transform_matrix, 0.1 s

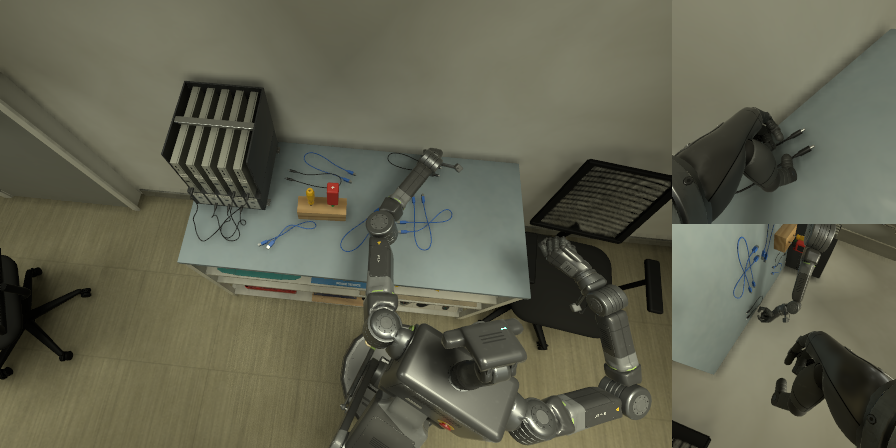R 579 -115 282, 91 21 -37, -22 97 0, 12, tips 17 28 107, 17 66 107, 7 44 74, -10 40 66, -21 39 59. L 753 338 52, 3 -13 -99, -97 -23 0, 12, tips 18 -28 107, 17 -66 108, 6 -43 74, -10 -41 66, -22 -39 59. Base. Camera -93 293 1354, 30 18 -93, 53 -85 1
right matrix: -0.360 -0.224 0.906 0.579 -0.083 0.975 0.208 -0.115 -0.929 0.000 -0.369 0.282; gripper: 0.012; thumb: 0.017 0.028 0.107; index: 0.017 0.066 0.107; middle: 0.007 0.044 0.074; ring: -0.010 0.040 0.066; little: -0.021 0.039 0.059
left matrix: 0.229 -0.973 0.031 0.753 -0.964 -0.231 -0.135 0.338 0.138 0.001 -0.990 0.052; gripper: 0.012; thumb: 0.018 -0.028 0.107; index: 0.017 -0.066 0.108; middle: 0.006 -0.043 0.074; ring: -0.010 -0.041 0.066; little: -0.022 -0.039 0.059
base: 0.000 0.000 0.000

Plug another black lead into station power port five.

right matrix: -0.360 -0.224 0.906 0.579 -0.083 0.975 0.208 -0.115 -0.929 -0.001 -0.369 0.281; gripper: 0.013; thumb: 0.017 0.027 0.107; middle: 0.007 0.044 0.073
left matrix: 0.234 -0.972 0.032 0.757 -0.962 -0.236 -0.135 0.331 0.139 0.001 -0.990 0.031; thumb: 0.017 -0.028 0.107; index: 0.017 -0.067 0.108; little: -0.021 -0.039 0.059
